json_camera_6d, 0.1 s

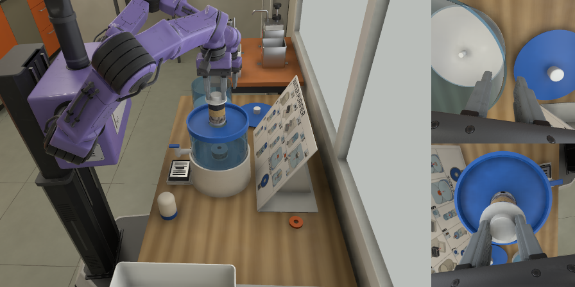R 1 -147 984, 5 77 63, -100 0 9, 35. L 62 -256 1424, 5 77 63, 95 17 -28, 33. Base. Camera 850, -5 -77 -63
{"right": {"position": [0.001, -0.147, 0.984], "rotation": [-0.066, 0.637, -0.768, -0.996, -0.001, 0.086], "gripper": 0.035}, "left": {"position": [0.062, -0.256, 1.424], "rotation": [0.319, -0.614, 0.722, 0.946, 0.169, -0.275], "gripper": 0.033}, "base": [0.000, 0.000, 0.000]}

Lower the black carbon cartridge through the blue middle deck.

{"right": {"position": [0.004, -0.124, 1.002], "rotation": [-0.067, 0.636, -0.769, -0.996, -0.002, 0.085], "gripper": 0.025}, "left": {"position": [0.064, -0.222, 1.452], "rotation": [0.321, -0.615, 0.721, 0.946, 0.168, -0.278], "gripper": 0.032}, "base": [0.000, 0.000, 0.000]}
